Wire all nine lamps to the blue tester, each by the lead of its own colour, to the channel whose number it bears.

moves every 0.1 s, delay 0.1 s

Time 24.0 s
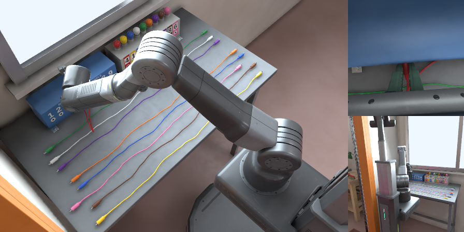C557 R415748423476594524571500571010e494636377

hold
hold
R502499500500500500514
hold
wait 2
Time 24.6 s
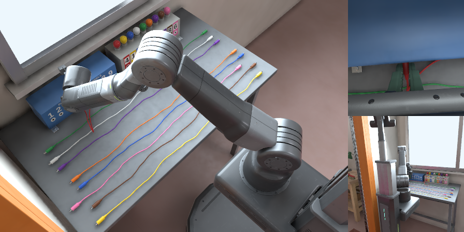C557 R415748423476594524571500571014e494635376

hold
hold
R504494500500502500500
R509486501500506500500
R516479506499509500500
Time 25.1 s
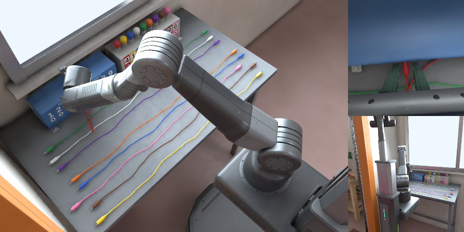C557 R415747423476594524571500570024e494635376

R524477513499512499500
R531480521499514499500
R536486526499514499500
R540491531499514499500
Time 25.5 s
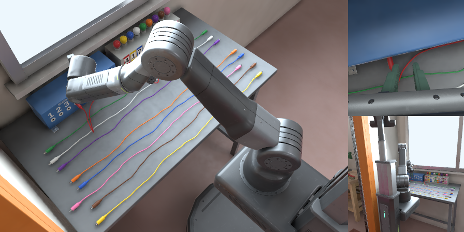C557 R425739428481595527582500557024e501628377

R542495534498514499500
R543497535498514499500
R543499536499514499500
R542499536499514499500
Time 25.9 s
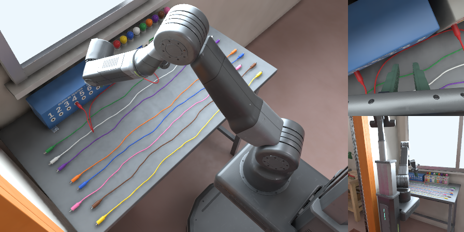C557 R442736442488595527592500539024e508623384

R542500536499514499500
R543501536499514500500
R543501537499514500500
R542500537499514500500
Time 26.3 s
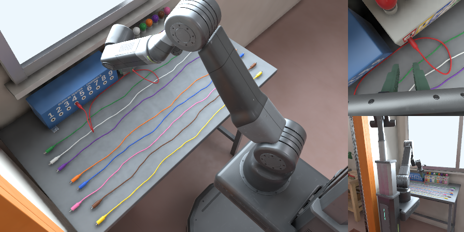C557 R460737457495596527598500519024e515621393

R541500537499514499500
R541500537498514499500
R541500537498514500500
R542499537499514500500
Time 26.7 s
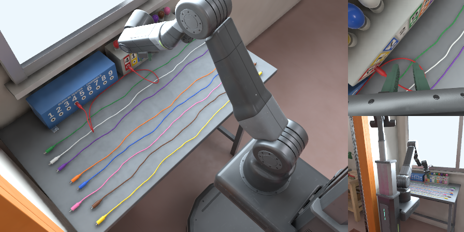C557 R478737473501597526600500498024e521622402

R542499537499514500500
R541499537499514500500
R541500537499514500500
R541500537499514500500
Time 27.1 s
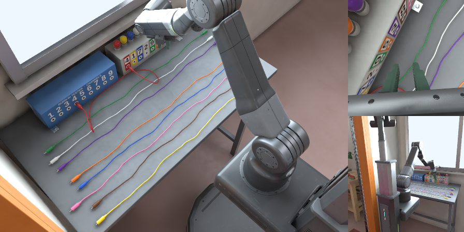C557 R495737489505597523597500478024e528623412

R541500537499514500500
R541501536499514500500
R540502536499514501500
R539503536499514501500
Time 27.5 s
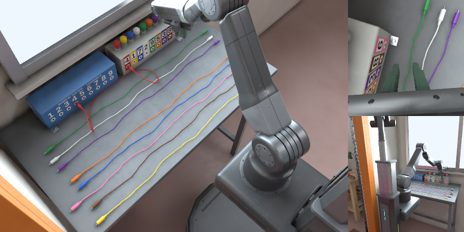C557 R513738505509598519591500458024e534628423

R538504534499514501500
R535506531499514500500
R531509527500514500500
R525509522500513501500
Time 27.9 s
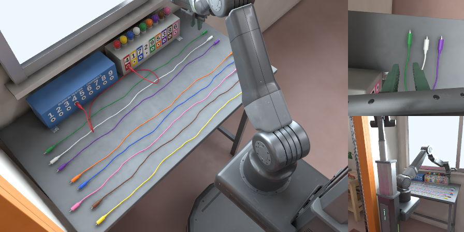C557 R529740520511598515580500440024e541636434

R519508516500510501500
R511505509500506500500
R505502503
hold
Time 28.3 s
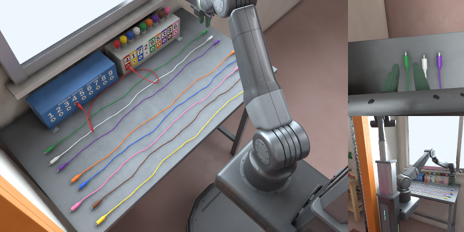C557 R538744528513598512570500428024e545642440

hold
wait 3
R499499498
R498499498
hold
